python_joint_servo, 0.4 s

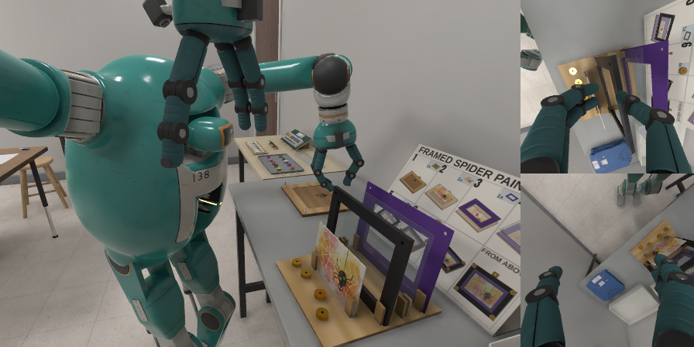R joints 96 81 -47 107 115 -116 -33, 370 -287 1195, 0 0 -100, 0 100 0, 126, tips 0 -75 146, 12 74 147, -12 74 147. L joints 97 45 -73 106 -91 96 108, 434 87 1004, 12 14 -98, 88 44 17, 23, tips 0 21 146, 12 -20 146, -12 -20 146. Torso joints 483. Base. Camera 536 -536 1264, -40 84 -37, 90 43 -1
right.servo_j([1.671, 1.407, -0.823, 1.867, 2.013, -2.018, -0.578])
right.gripper.move(0.126)
right.move_thumb(0.000, -0.075, 0.146)
right.move_index(0.012, 0.074, 0.147)
right.move_middle(-0.012, 0.074, 0.147)
left.servo_j([1.694, 0.791, -1.277, 1.855, -1.595, 1.677, 1.879])
left.gripper.move(0.023)
left.move_thumb(0.000, 0.021, 0.146)
left.move_index(0.012, -0.020, 0.146)
left.move_middle(-0.012, -0.020, 0.146)
torso.move(0.483)
base.move(0.000, 0.000, 0.000)

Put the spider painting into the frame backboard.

right.servo_j([1.667, 1.404, -0.826, 1.865, 2.011, -2.016, -0.579])
left.servo_j([1.731, 0.533, -1.342, 1.637, -1.658, 1.650, 2.194])
left.move_index(0.012, -0.020, 0.147)
left.move_middle(-0.012, -0.020, 0.147)
